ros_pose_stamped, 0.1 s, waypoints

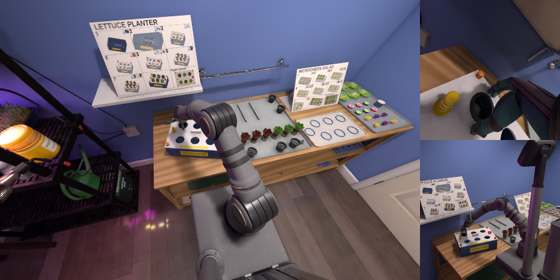R 614 170 867, 1 1 -100, 99 -11 1, 65, tips 12 0 105, 20 78 106, 6 78 105. Base. Head -13 55. Camera 10 143 1517, 56 -13 -82, -23 -97 0
pose: {position: {x: 0.6142, y: 0.1701, z: 0.8674}, orientation: {x: -0.744, y: -0.668, z: -0.009, w: 0.000}}
gripper: {position: 0.0654}
thumb: {thumb_x: 0.0124, thumb_y: 0.0002, thumb_z: 0.1045}
index: {index_x: 0.0198, index_y: 0.0780, index_z: 0.1056}
middle: {middle_x: 0.0055, middle_y: 0.0783, middle_z: 0.1053}
base: {forward: 0.0000, left: 0.0000, turn_left: 0.000}
head: {pan: -0.231, tilt: 0.956}

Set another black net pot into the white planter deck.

pose: {position: {x: 0.6126, y: 0.1682, z: 0.8818}, orientation: {x: -0.744, y: -0.668, z: -0.009, w: 0.000}}
gripper: {position: 0.0657}
thumb: {thumb_x: 0.0124, thumb_y: -0.0002, thumb_z: 0.1045}
index: {index_x: 0.0197, index_y: 0.0789, index_z: 0.1055}
middle: {middle_x: 0.0055, middle_y: 0.0788, middle_z: 0.1053}
base: {forward: -0.0001, left: 0.0009, turn_left: 0.000}
